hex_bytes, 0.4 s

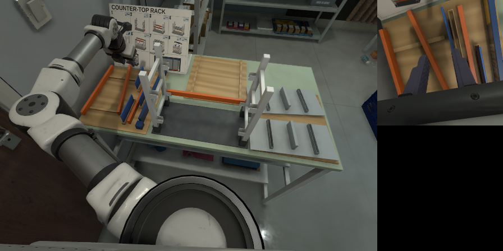R -268 493 673, -1 90 44, 97 11 -21, 34. Base. Head 2 56. Camera 1454, 0 83 56, 100 0 0

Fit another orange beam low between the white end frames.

6D8652B0D824927584B04800800800800800
